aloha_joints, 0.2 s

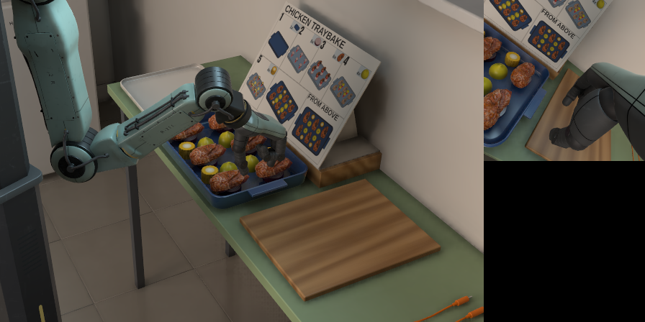R joints 57 -1 130 21 -97 -27, 377 -291 1004, 0 0 -100, 93 -36 0, 30, tips 19 22 149, 20 90 150, 8 52 90, -13 49 80. Torso joints 745. Base. Camera -662 -1079 1900, 64 52 -56, 64 -77 2
[0.989, -0.025, 2.266, 0.365, -1.688, -0.477, 0.26, 0.019, 0.022, 0.149, 0.020, 0.090, 0.150, 0.008, 0.052, 0.090, -0.013, 0.049, 0.080, 0.745, 0.000, 0.000, 0.000]

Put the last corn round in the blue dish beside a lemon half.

done
